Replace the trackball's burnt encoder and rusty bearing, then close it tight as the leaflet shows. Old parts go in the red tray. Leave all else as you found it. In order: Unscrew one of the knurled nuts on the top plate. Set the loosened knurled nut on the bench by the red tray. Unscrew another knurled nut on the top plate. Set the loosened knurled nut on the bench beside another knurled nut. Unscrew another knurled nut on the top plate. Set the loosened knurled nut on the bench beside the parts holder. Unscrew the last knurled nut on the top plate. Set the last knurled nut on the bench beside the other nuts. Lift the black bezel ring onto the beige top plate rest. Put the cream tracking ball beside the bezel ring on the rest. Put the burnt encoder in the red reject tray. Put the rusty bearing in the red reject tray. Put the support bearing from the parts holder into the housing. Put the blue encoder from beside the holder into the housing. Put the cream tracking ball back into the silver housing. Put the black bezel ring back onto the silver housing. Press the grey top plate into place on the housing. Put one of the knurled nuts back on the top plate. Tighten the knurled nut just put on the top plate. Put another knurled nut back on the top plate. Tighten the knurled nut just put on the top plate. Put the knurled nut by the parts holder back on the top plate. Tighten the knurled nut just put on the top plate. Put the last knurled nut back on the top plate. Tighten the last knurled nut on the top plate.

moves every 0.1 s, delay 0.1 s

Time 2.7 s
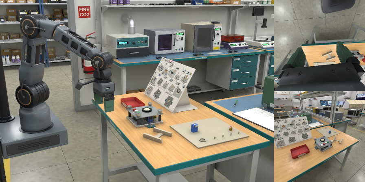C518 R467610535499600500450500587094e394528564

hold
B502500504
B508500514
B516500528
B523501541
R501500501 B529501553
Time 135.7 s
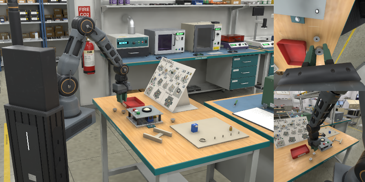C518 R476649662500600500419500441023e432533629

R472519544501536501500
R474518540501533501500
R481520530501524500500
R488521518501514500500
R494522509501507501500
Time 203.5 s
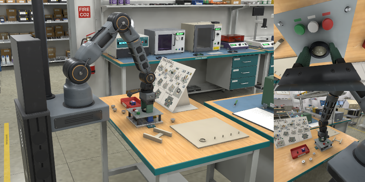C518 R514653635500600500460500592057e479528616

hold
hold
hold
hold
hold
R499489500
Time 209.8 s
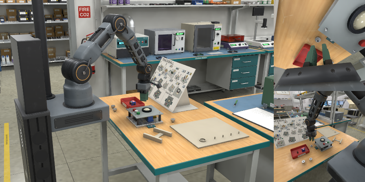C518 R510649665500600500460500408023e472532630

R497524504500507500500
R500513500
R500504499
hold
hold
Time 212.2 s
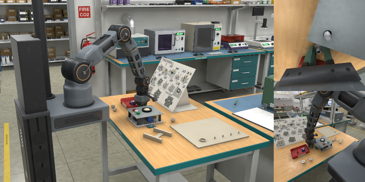C518 R508667668500600500445500416025e477544637

R506460493500513500500
R512459488500523500500
R520464481500537500500
R524474475500549501500
R527485472500555501500
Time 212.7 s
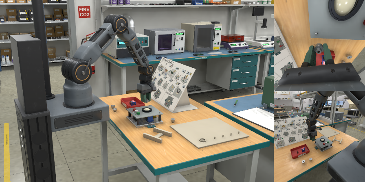C518 R515647661500600500414501449025e474531628

R529494472500556500500
R528501472500556500500
R528505472500556500500
R528506472500556500500
R528506472500556500500
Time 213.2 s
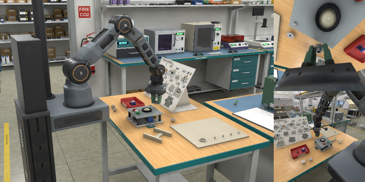C518 R530646646500600500413500549025e480531619

R528506472500556500500
R528507471500556500500
R528507472500556500500
R528507472500556500500
R527507472500556500500
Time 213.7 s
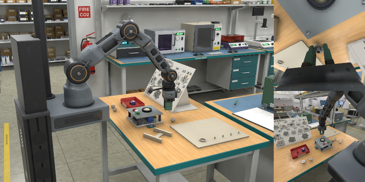C518 R545649631500600500500500600025e489538612

R528506471500556500500
R528506471500556500500
R528507472500556499500
R527509473500555499500
R525512475500550500500
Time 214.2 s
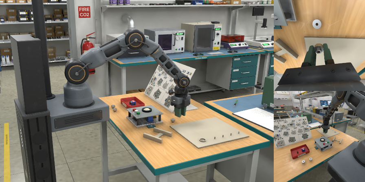C518 R560653616500600500587500550025e497547604

R519517481500538500500
R511520488500524500500
R505522494500513499500
R503521498500505499515
R501513500500501500500
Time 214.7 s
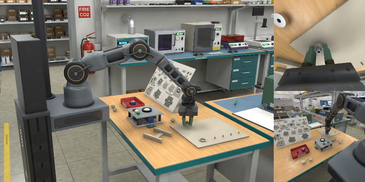C518 R568664608500600500600500500025e503558599

hold
hold
hold
hold
hold
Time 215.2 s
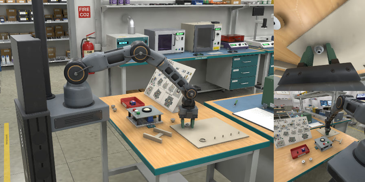C518 R568666608500600500600500500040e504561599

hold
R500488500
R500477500501500500500
R500477501507500500500
R500486502516500500500
R500493503526500500500
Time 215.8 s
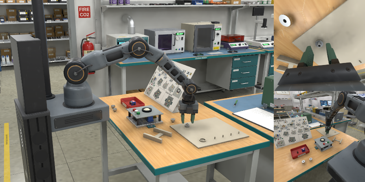C518 R568658609500600508600500500040e502556598

R500495505533500500500
R500497505536500500500
R501498505537500499500
R501497504537500499500
R501496503535500499500
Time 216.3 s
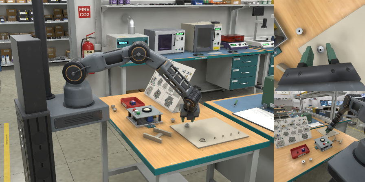C518 R568656611500577564600501500040e504560585

R501497501523500499500
hold
hold
hold
hold
hold
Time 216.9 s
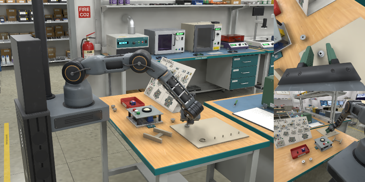C518 R568655612500558582600500500040e506569579

R500506501
R499512502
R499513502
R500511501
R500510501
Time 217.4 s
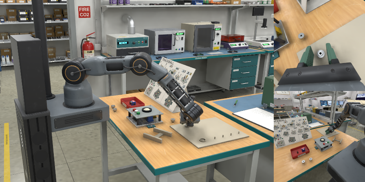C518 R568659613500558582600500500040e506572579

R500510501
R500506500
hold
hold
R500500500500500500476
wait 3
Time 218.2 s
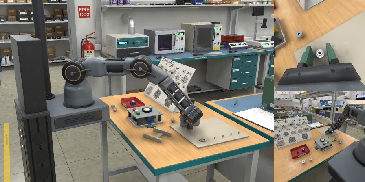C518 R568662613500558582600500500040e506576579

hold
hold
hold
hold
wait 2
R500492501495500500500
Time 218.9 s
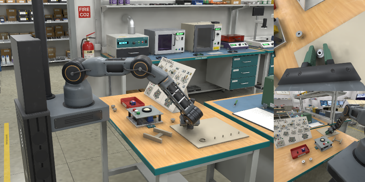C518 R568662613500558582600500500025e506575579

R500485501489500500500
R500487502478500501500
R500496502469500501500
R500500502464500500500
R500502502463500500500
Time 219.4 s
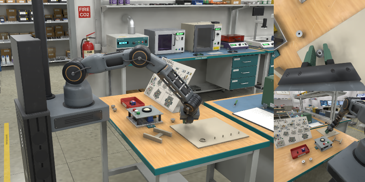C518 R568658613500579561600501500025e505562586

R501502501463500501500
R501502501463500501500
R501502501463500500500
R501503501464500499500
R501507500470501499500
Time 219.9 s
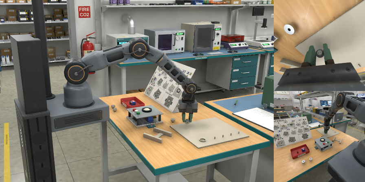C518 R568659614499600498600501500025e502558602

R501511500477501500500
R500511500487500500500
R500509500495500500515
hold
hold
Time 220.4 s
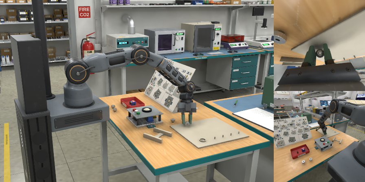C518 R568664614500593464600500499025e503568612

hold
hold
hold
hold
hold
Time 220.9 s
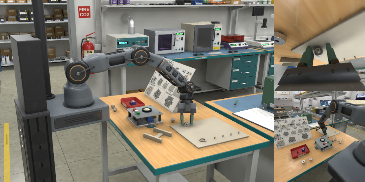C518 R568664614500593464600500499040e503568612

R500490500
R500480500503499500500
R499481500515499500500
R499490500528499500500
R500496499534500500500
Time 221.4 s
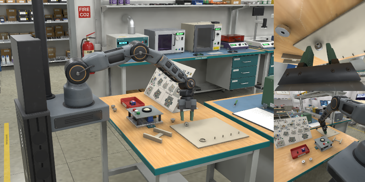C518 R568658614500596473600500500040e502561609

R500498499535500500500
R499498499535499500500
R500498499536499500500
R500498499536499500500
R500498499536499500500
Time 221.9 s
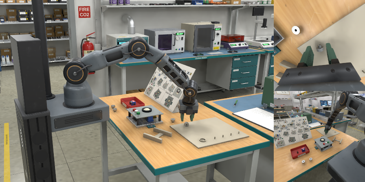C518 R567657614499593536600501501040e503556593

R500496498537499500500
R500495498534500500500
R500497498522500499500
hold
hold
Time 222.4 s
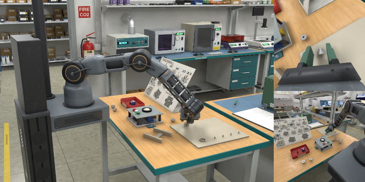C518 R568655613498559581600500502040e506569580

hold
R500506501500499501500
R499511502
R499513501500499500500
R500511500
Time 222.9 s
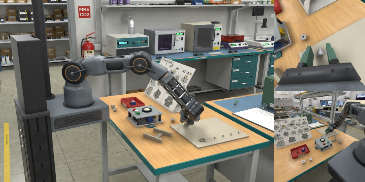C518 R567657614497558582600501503040e506572580

R500511500
R500510500
R500506500
hold
hold
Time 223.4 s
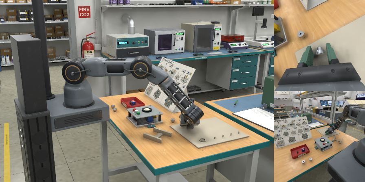C518 R567662614497557582600500504040e507576580

R500500500500500500476
hold
hold
hold
hold
hold
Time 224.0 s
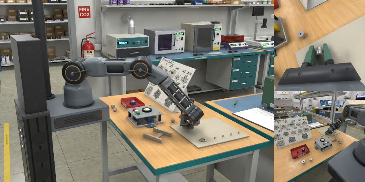C518 R567662614497557582600500504024e507576580

hold
R500500501500500500492
hold
hold
R500500500
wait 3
R500492500497500500500
R500485501491500500500
R500487502481500499500
R500495502472500499500
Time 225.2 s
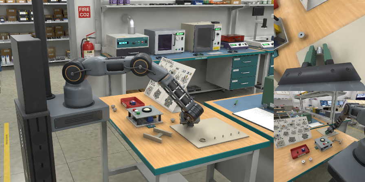C518 R567660614497560580600500504023e506571581

R500500502468500499500
R500501502467500499500
R500501502466500499500
R500502501467500499500
R500502501467500499500
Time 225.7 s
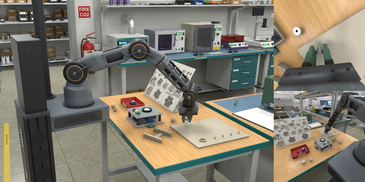C518 R567659615498595532600500504023e503557594

R500501501467500499500
R500502501466500499500
R500504501468500498500
R501507500475501498500
R501511500483501499500
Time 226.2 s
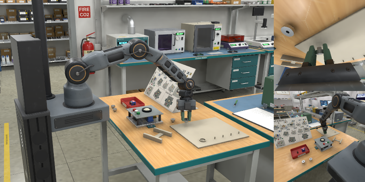C518 R567660615501596473600500505023e501561610

R500511500491500500500
R499508500497500500516
hold
R500501500500500500500
hold
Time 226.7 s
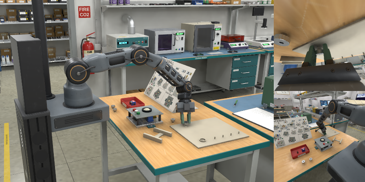C518 R567664615502591458600500504023e502568614

hold
hold
hold
hold
R500492499501498500500
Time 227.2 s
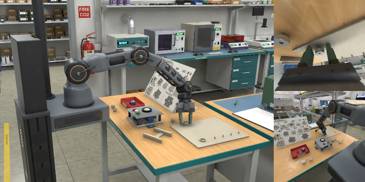C518 R567664615502591458600500504039e502568614

R500485499503494500500
R501486499509483502500
R501493499515473504500
R501496499517468506500
R501498499517467507500
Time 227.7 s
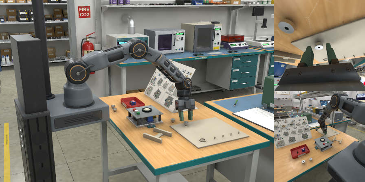C518 R567659615507594468597501522039e500558610

R500499499516467509500
R499499498514469510500
R499499499509480507500
hold
hold
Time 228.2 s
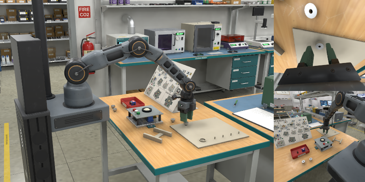C518 R567658614500600500568500573039e501556602

hold
R500506501
R500511502
R500513501
R500511500
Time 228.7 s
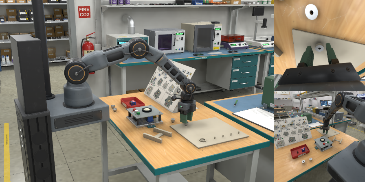C518 R567661615500600500568500574039e502558603

R500507500
R500502500
hold
R500500500499500500476
R500500500
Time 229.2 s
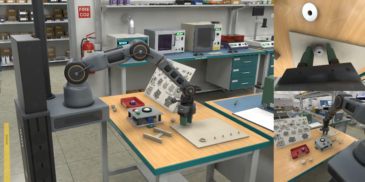C518 R567664615500600500568500574039e503560603

R500500500500500500500
hold
hold
hold
hold
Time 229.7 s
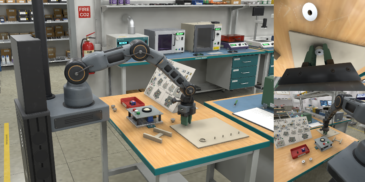C518 R567664615500600500568500574023e503560603

hold
R498486502500495500500
R495473505500487500500
R487472511500469500500
R480480516500452500500
R478486519499444500500
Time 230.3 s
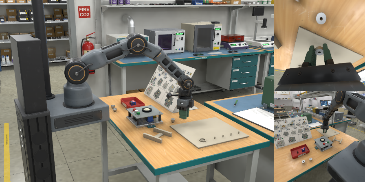C518 R563655618500600500539500592023e500552604

R478490519499443500500
R478492519499443501500
R477492519500442501500
R477493519500443500500
R477493519500443500500
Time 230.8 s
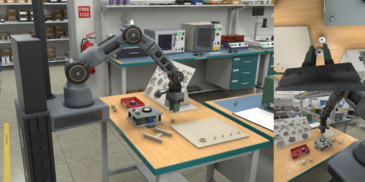C518 R552650627500600500446500584023e493542609

R477493519500442500500
R478493519500442500500
R478492520499442500500
R477492520499442500500
R477493519500442500500
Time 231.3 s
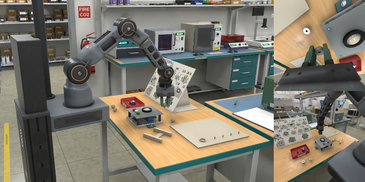C518 R540646638501600500400501492023e486535614

R478493518500443500500
R477492519500442500500
R477492520500442500500
R477496519500442500500
R479501518499445500500
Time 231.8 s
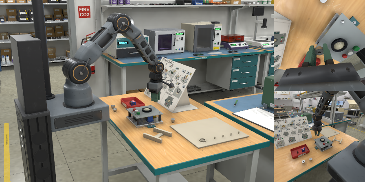C518 R527642648501600500461501408023e478529619

R484510514500458500500
R489518509500473500500
R495515504500487500500
hold
hold
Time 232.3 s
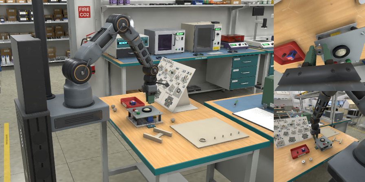C518 R520647655500600500527500404023e477531623

hold
R500503499
R500505499
R501506499
R501506500
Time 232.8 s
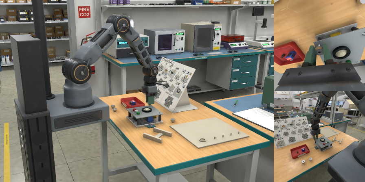C518 R520649654500600500527500404023e477531624

hold
hold
R500501499500524501500
R500501499500548501500
R500501499500557500500
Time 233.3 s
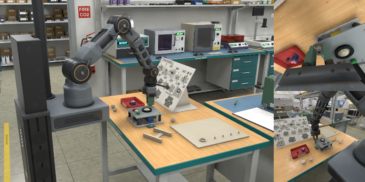C518 R520650655500600500514500401023e478532624

R500501500500557500500
R500501500501557500500
R500501500501557500500
R500501500501558500500
R500501500501557500500
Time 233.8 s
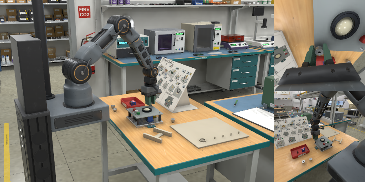C518 R520650654500600500414500449023e478532624

R500501500501557500500
R500501500501558500500
R500501500501557500500
R500501500501557500500
R500501500501558500500
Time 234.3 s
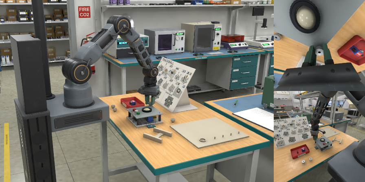C518 R520650654500600500414500551023e478532624

R500501500501557500500
R500501500501558500500
R500501500501557500500
R500501500501557500500
R500501500501557500500
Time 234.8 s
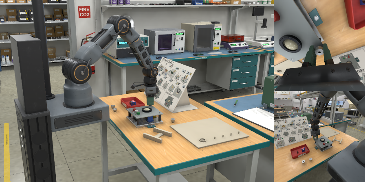C518 R520650655500600499504501600023e478532624

R500501499501558500500
R500501499501557500500
R500501499501557500500
R500501499501557500500
R500501499501557500500
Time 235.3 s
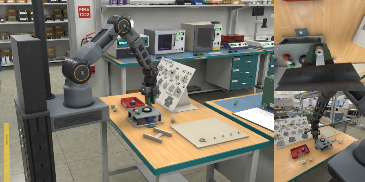C518 R520650655500600499585500553023e478532624

R500501499501557500500
R500501499501557500500
R500501499500554500510
R500501499500533500509
R500500499500512500500
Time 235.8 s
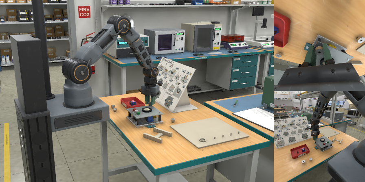C518 R520650655500600500585500447023e478533624

R500500499500502500500
hold
R500500500
hold
hold
R500500500500476500500
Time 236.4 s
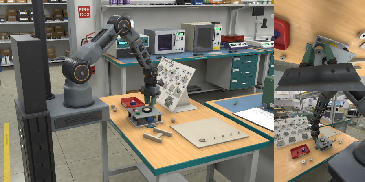C518 R520650654500600500582500443032e478532624

R500500500500453500500
R500500500500444500500
R500500500500444500500
R500500500500444500500
R500500500500444500500
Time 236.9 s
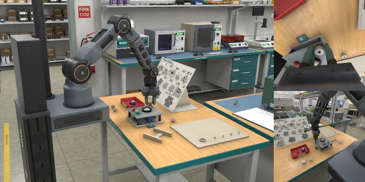C518 R520650654500600500596500527032e478532624

R500500500499444500500
R500499500499444500500
R500499500500443500500
R500500500500443500500
R500500500500444500500
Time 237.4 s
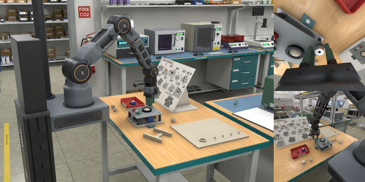C518 R520650654500600500524500597032e478532624

R500500500500444500500
R500500500500444500500
R500500500500445499500
R500500500500444499500
R500499500500444500500
